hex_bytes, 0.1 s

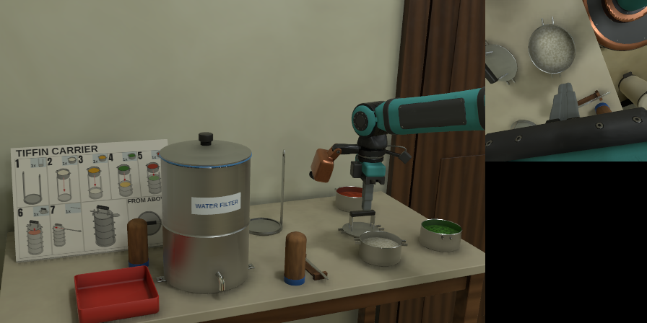R 323 520 1356, 0 100 0, 7 0 -100, 0. Base. Camera 679, 0 29 96, 100 -2 0

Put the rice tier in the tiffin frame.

87D84C89F80E7FD85ECF1800800800
